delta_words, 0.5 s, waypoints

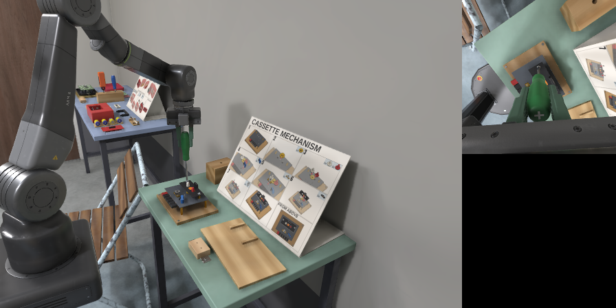R -149 395 1005, 1 100 0, 100 -1 9, 27. Camera 607, 1 40 92, 100 -2 0

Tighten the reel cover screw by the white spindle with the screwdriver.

R right 29 up 55 away 36 ccw 28 close 11
